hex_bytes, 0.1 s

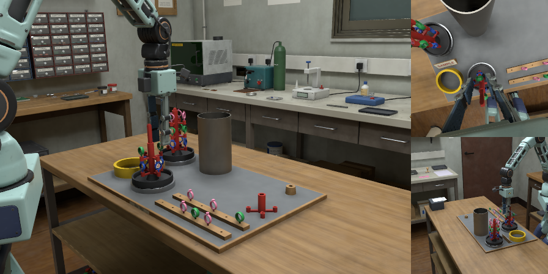R -135 280 1073, -2 100 2, 66 2 -75, 35. Base. Camera 429, -1 26 97, 100 3 0

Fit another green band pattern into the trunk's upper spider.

84485A77F800800800CA4800800800
